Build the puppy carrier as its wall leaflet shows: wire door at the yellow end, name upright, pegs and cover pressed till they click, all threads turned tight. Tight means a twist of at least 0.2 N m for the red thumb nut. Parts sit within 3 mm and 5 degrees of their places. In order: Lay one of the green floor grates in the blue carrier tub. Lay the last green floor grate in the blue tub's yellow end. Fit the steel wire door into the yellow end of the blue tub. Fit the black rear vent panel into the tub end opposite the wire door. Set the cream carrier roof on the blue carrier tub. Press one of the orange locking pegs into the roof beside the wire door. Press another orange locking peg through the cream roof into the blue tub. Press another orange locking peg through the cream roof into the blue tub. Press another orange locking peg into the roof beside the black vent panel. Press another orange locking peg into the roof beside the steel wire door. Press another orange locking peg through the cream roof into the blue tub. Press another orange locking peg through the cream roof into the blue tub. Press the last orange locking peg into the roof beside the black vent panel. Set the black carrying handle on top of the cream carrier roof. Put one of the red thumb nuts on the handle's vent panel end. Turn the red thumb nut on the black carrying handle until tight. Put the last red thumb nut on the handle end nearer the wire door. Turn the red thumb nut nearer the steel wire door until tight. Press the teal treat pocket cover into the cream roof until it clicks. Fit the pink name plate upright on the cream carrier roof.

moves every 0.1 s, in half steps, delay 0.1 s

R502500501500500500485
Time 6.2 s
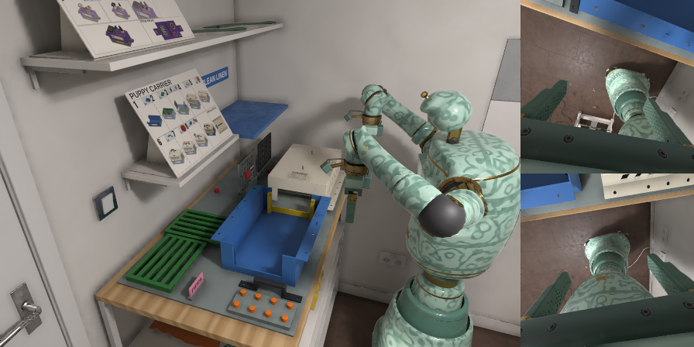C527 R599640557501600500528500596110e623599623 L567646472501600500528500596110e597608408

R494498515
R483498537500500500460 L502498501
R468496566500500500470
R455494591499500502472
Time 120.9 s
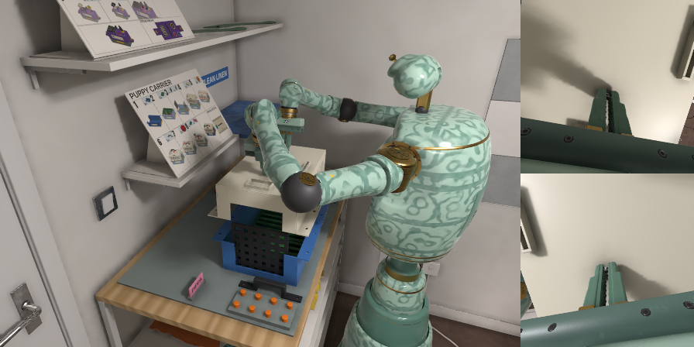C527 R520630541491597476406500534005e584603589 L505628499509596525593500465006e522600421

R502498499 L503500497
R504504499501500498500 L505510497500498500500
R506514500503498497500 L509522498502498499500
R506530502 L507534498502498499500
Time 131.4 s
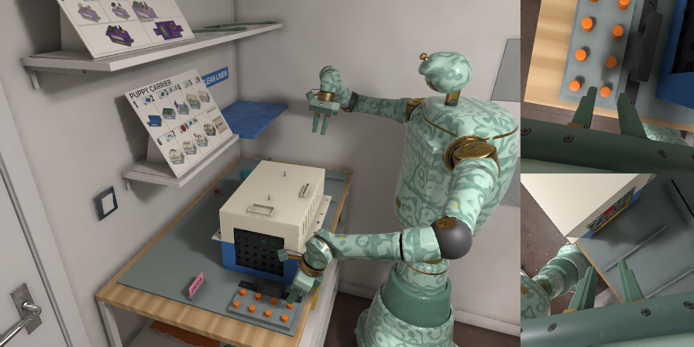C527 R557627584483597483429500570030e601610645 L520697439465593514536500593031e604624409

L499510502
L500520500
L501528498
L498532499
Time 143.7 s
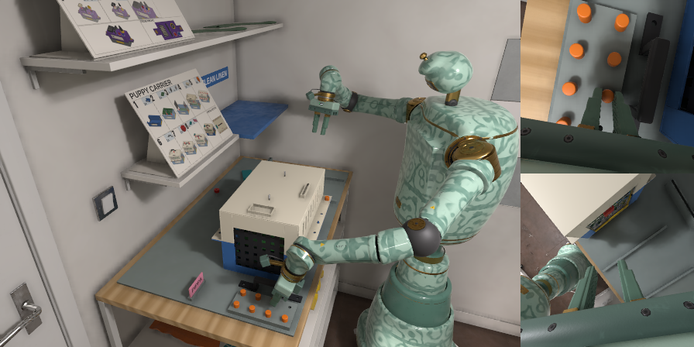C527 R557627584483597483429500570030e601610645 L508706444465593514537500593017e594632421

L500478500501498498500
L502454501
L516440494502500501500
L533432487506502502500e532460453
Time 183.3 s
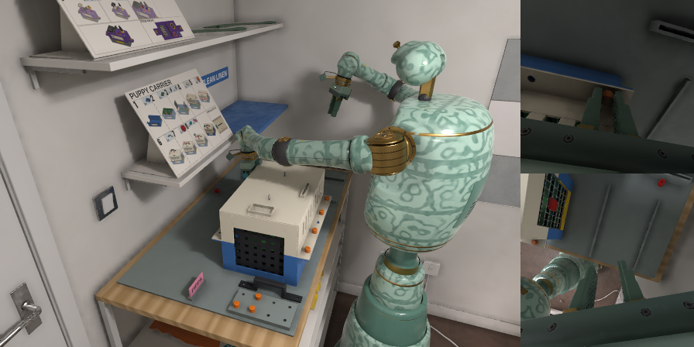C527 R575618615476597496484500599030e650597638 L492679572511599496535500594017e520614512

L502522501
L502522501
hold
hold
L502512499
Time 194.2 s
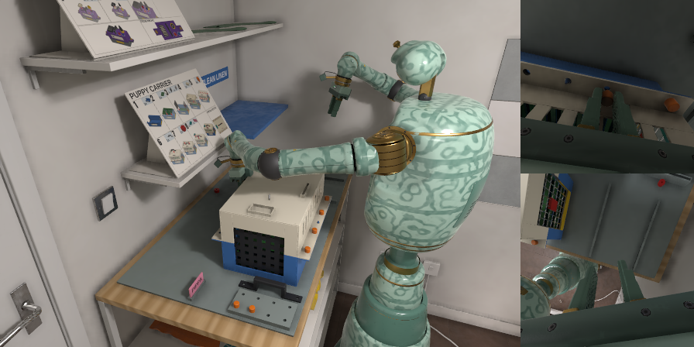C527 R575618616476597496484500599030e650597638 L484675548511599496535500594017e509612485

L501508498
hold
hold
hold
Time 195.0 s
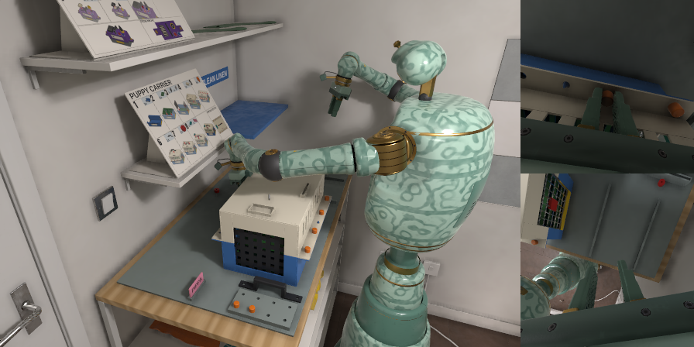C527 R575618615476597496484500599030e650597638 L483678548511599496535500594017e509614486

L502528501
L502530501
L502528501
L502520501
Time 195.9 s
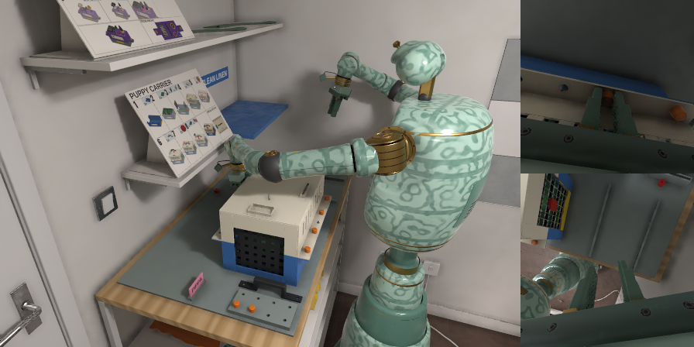C527 R575618616476597496484500599030e650597638 L483679548511599496535500594017e509615486

L502500501500500500514
hold
hold
hold
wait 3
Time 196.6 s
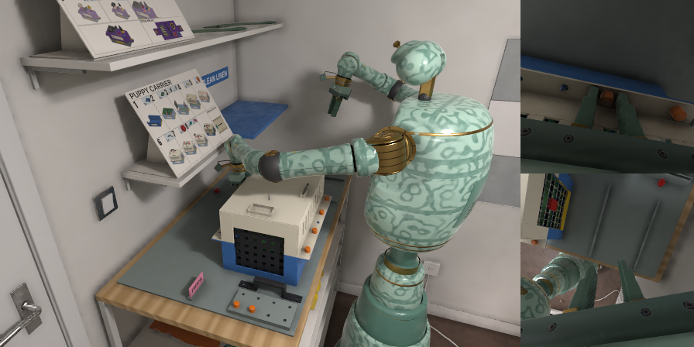C527 R575618616476597496484500599030e650597638 L484679548511599496535500594030e509615486

hold
L499486502
L495464503
L482444489501500502500
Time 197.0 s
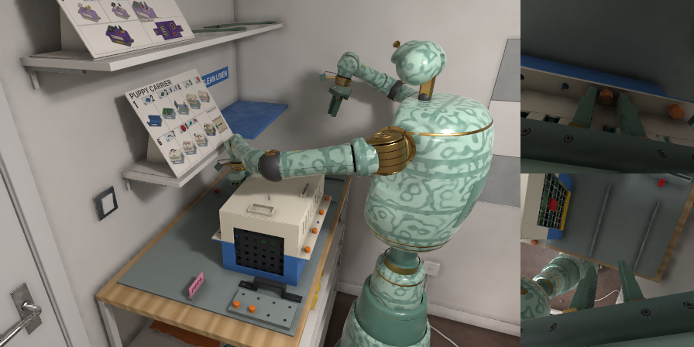C527 R575618616476597496484500599030e650597638 L483676548511599496535500594031e509613486

L467436463504500509500
L457436433505500510500
L455436410504498507500
L456434395503500505500
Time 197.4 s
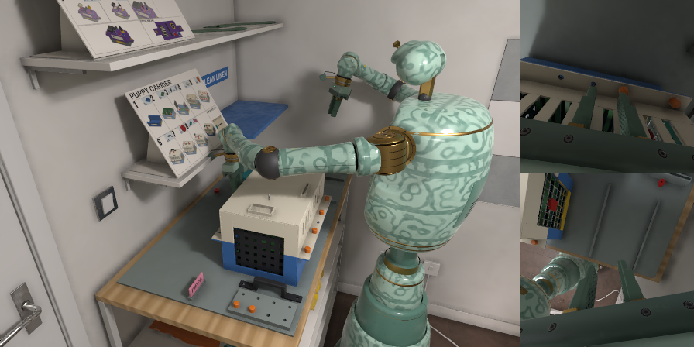C527 R575618616476597496484500599030e650597638 L474662535505600499535499594031e506606472

L459436392500504500500
L461436391499508496500
L465438390497510495500
L472444383497512495500
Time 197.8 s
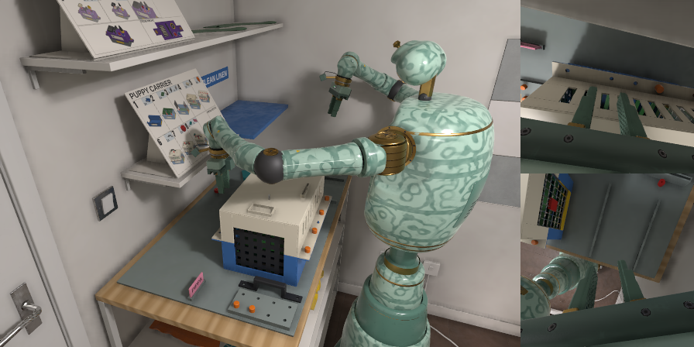C527 R575618616476597496484500599030e650597638 L466648512506600499540499592031e507600455

L482450376497514495500
L495462374499514496500
L505476370499514496500
L511504376497516495500
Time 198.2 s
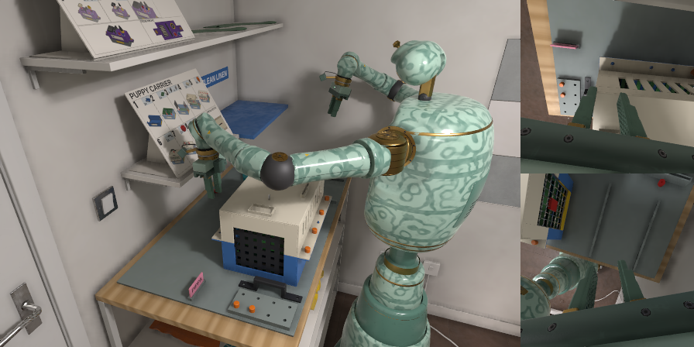C527 R575618616476597496484500599030e650597638 L463640485508600498549498587031e512597438

L518544387497516495500
L524576403497514497500
L527594414498514499500
L530602427498514499500
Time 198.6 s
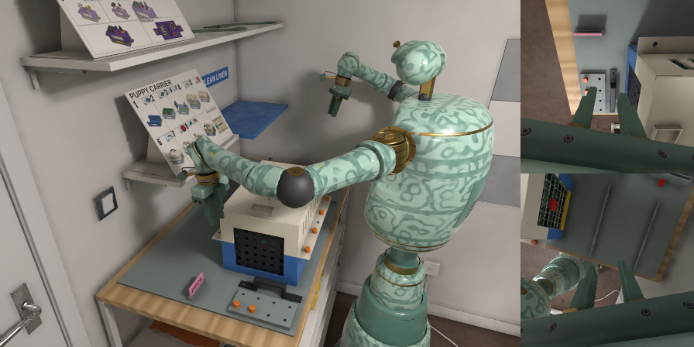C527 R575618616476597496484500599030e650597638 L468655463510599496558498581031e521600422

L532608434498514499500
L532610439498514499500
L535614444498514499500
L534608449498512501500
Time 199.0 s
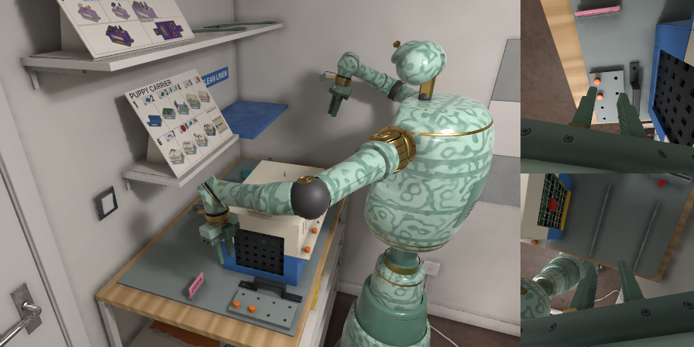C527 R575618616476597496484500599030e650597638 L475680449510599493567498575031e527601416

L531598457498510501500
L527580466498508501500
L519554478499506502500
L510530488500504500500
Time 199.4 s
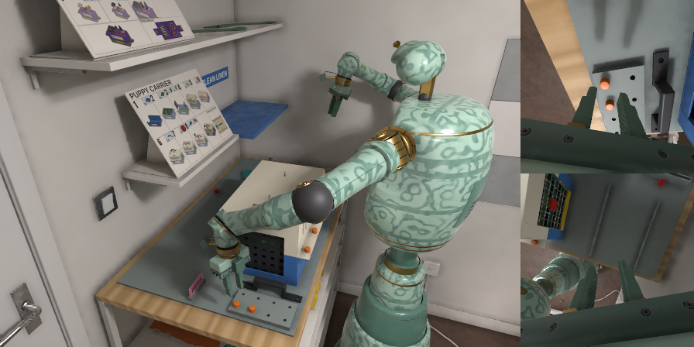C527 R575618616476597496484500599030e650597638 L481698442509599491571500570031e528603415

L504510495500502500500
hold
hold
hold
L499508502
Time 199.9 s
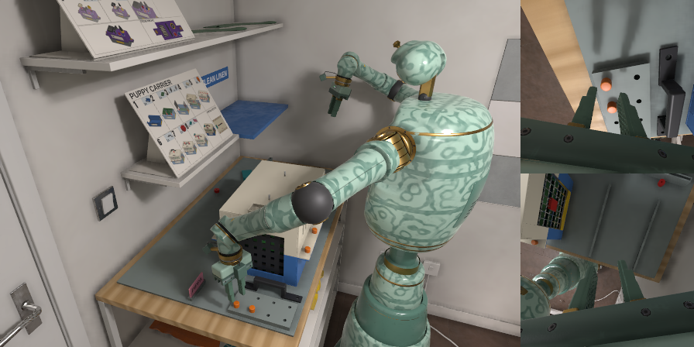C527 R575618616476597496484500599030e650597638 L481699441509599491572500570031e528603415

L498520501
L498530499
L496532499
L498524499
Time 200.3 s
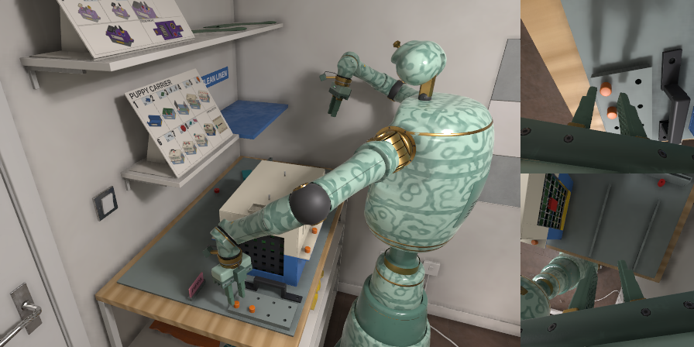C527 R575618616476597496484500599030e650597638 L480704441509599491572500570031e526606418

L498514499
L500508500
L500504500
hold
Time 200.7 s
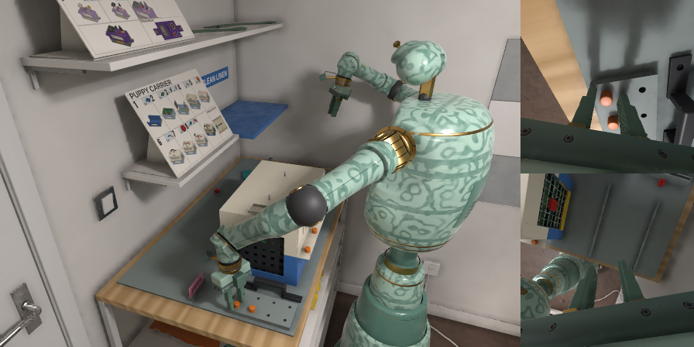C527 R575618616476597496484500599030e650597638 L480707441509599491572500570031e525607418

hold
L500500500500500500470
hold
hold
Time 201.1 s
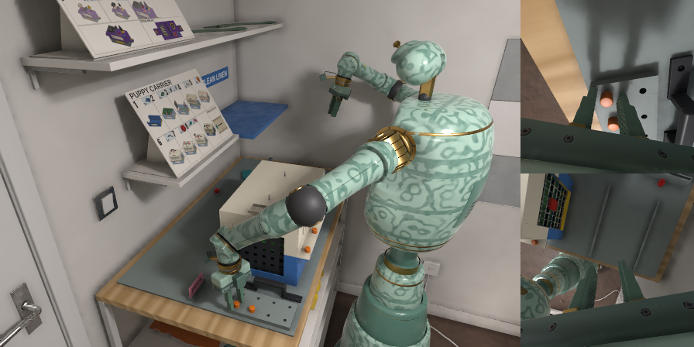C527 R575618616476597496484500599030e650597638 L480707441509599491572500570017e525608419

hold
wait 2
L502478499
L500454500502500501500
L488438511502498501500
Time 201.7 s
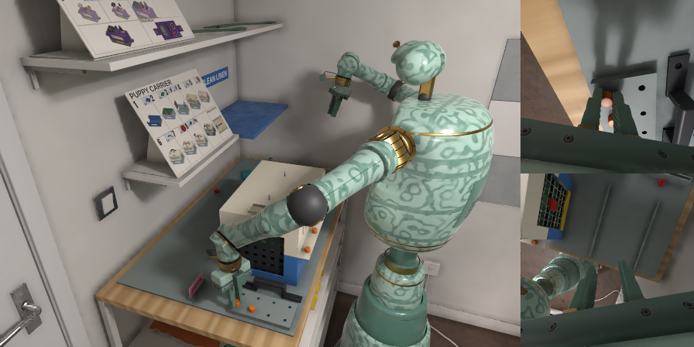C527 R575618616476597496484500599030e650597638 L480703441508599492572500570017e526605417

L474430524502494499500
L452420542504488499500
L436414554507484498500
L432410563507484498500
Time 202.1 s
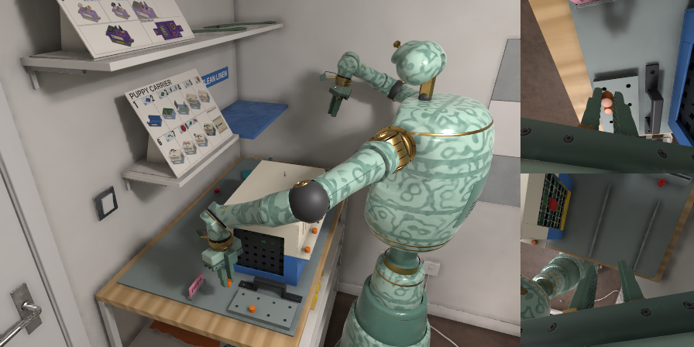C527 R575618616476597496484500599030e650597638 L470686449510599496566497575017e524604419

L434410568506484500500e460498551
L443416575506484500500e460492557
L450420587506484502500e464490560
L465440600503482505500
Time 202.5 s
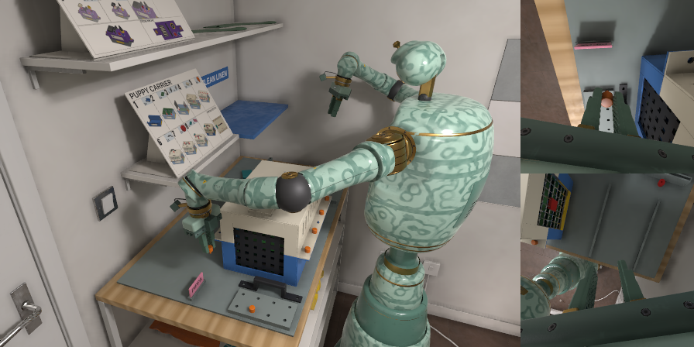C527 R575618616476597496484500599030e650597638 L458667466510599502557493582017e516603431

L479458615500480508500
L505476620500478508500
L527486622498478508500
L539490622497480503500
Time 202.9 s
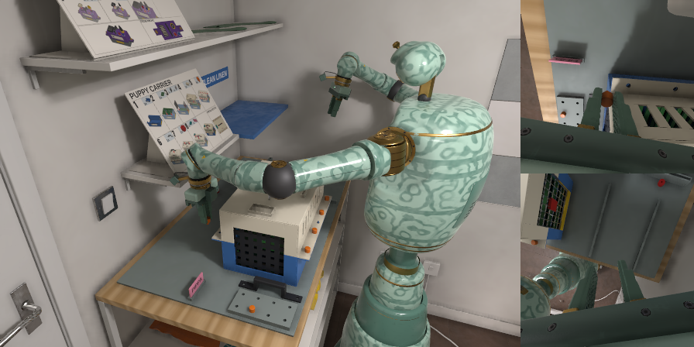C527 R575618616476597496484500599030e650597638 L458660492504600502543497590017e510602443

L545494617498482499500
L543496608495490496500
L539494595494496492500
L528494567495498490500
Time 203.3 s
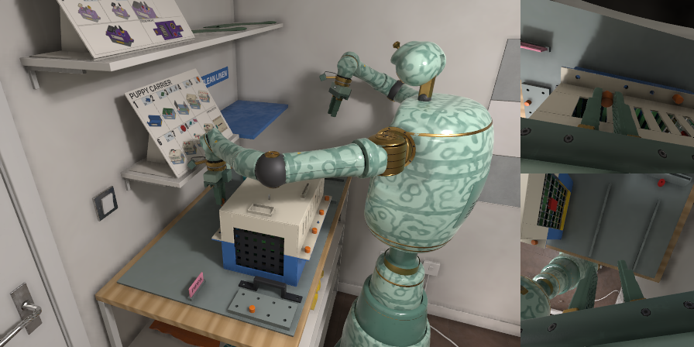C527 R575618616476597496484500599030e650597638 L467659515507600498535499594017e507601458

L517496542496500493500
L508498521497500495500
hold
hold
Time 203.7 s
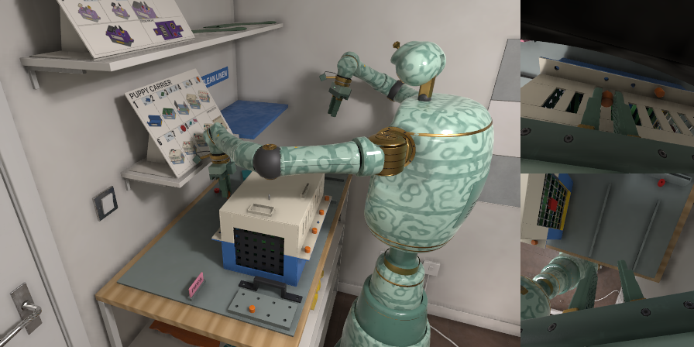C527 R575618616476597496484500599030e650597638 L469659521511599496535500594017e506601465

hold
L506520495
L508542494
L510556495
L512558493
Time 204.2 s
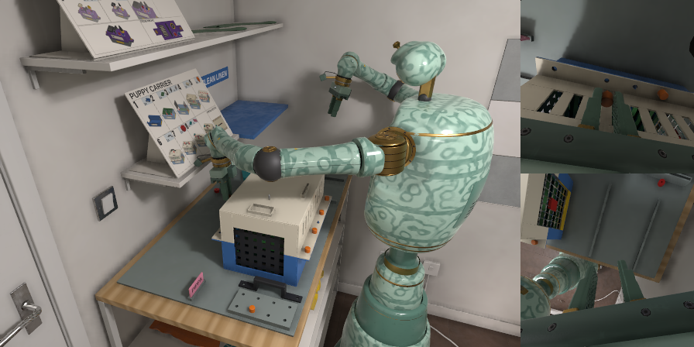C527 R575618616476597496484500599030e650597638 L470665521511599495535500594017e506605464

L514550494
L512536495
L507522498
L502510499
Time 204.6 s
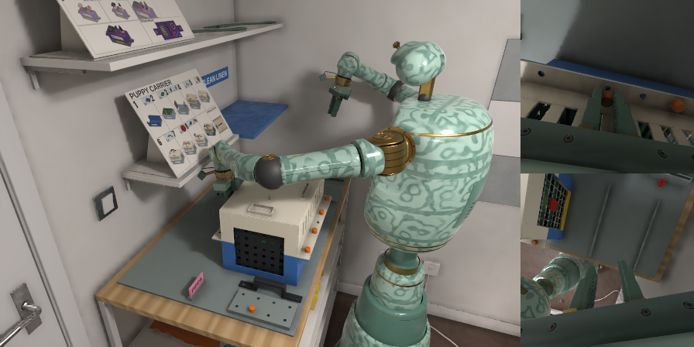C527 R575618616476597496484500599030e650597638 L473675519511599496535500594017e507609462

L500508500
L500512500
L502510501
hold
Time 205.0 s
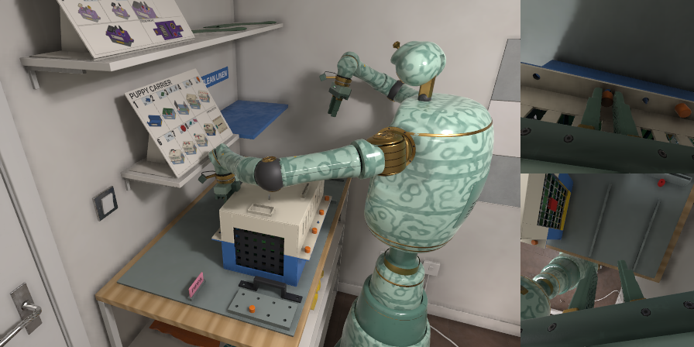C527 R575618616476597496484500599030e650597638 L473677520511599496535500594017e507610463

hold
L501508498
L501516498
L502522499
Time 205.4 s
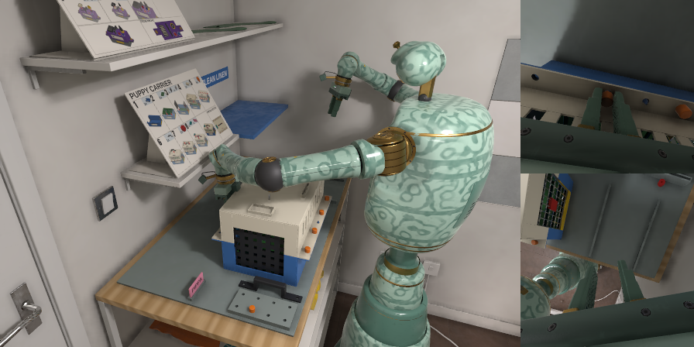C527 R575618616476597496484500599030e650597638 L473678520511599496535500594017e507610463

L502524499
L501528498
L501530498
hold
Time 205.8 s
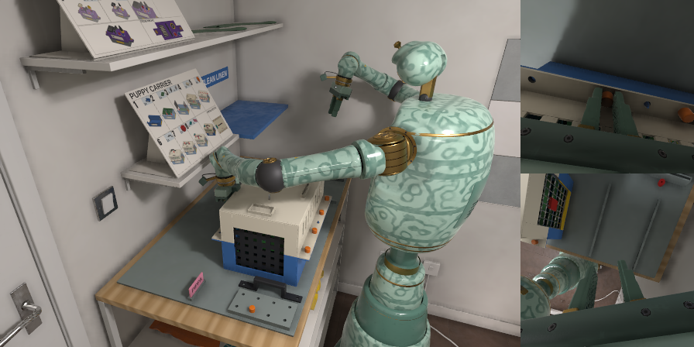C527 R575618615476597496484500599030e650597638 L473680520511599496535500594017e507611463

hold
L502512499
L502504499
L502502499
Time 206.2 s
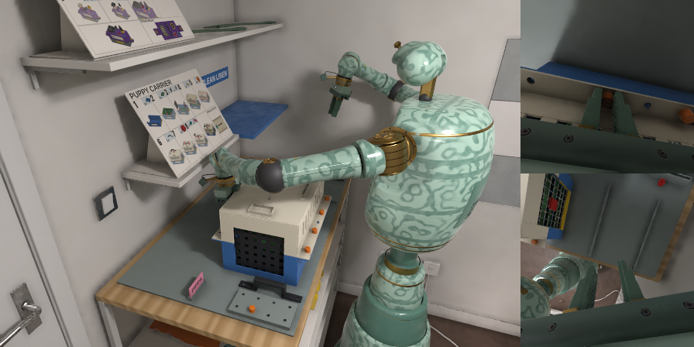C527 R575618615476597496484500599030e650597638 L473680520511599496535500594017e507611463

hold
L502500499
hold
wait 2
L502500499500500500514
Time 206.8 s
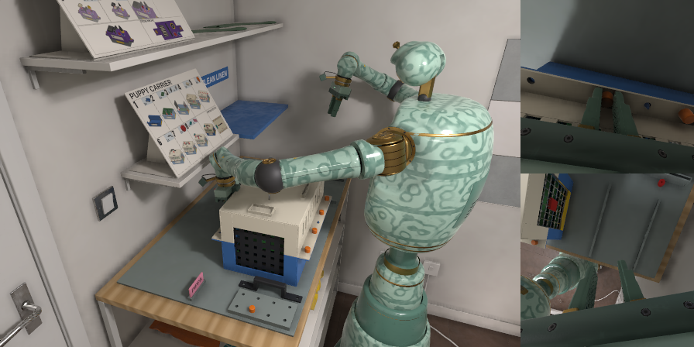C527 R575618616476597496484500599030e650597638 L473680520511599496535500594017e507611463

hold
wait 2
L500496500
L498478501
L492456500e498476499
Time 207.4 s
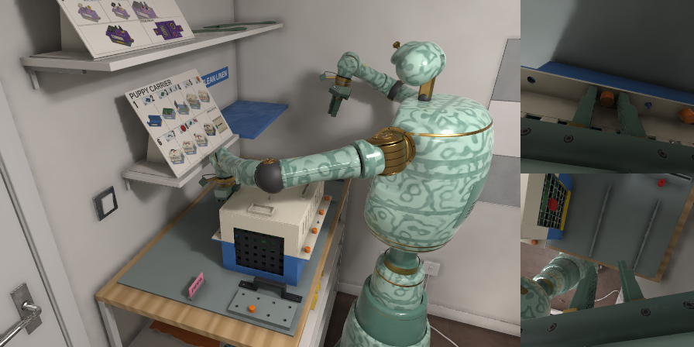C527 R575618616476597496484500599030e650597638 L473679519511599496535500594031e507611462

L476444481501502502500e498468487
L463444456503502505500
L458458423505500506500
L456472400507500506500
